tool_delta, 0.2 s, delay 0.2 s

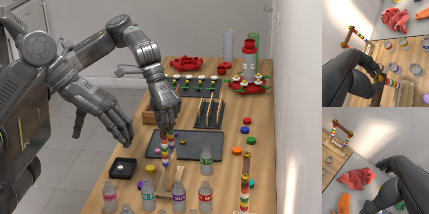R -149 482 823, 0 100 0, 98 0 -20, 96, tips 15 -12 123, 21 106 124, 4 106 125, -13 107 122, -28 104 102. L -28 667 1173, 1 100 0, -48 0 88, 13, tips 16 -31 124, 24 -59 125, 6 -60 125, -10 -43 56, -22 -42 51. Base. Camera 914, -2 46 89, 100 5 0

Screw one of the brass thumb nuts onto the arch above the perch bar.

R500500500500500500500 L499501501500501592487t501483495i498509497m500506498r500500499l500500500 B500500500
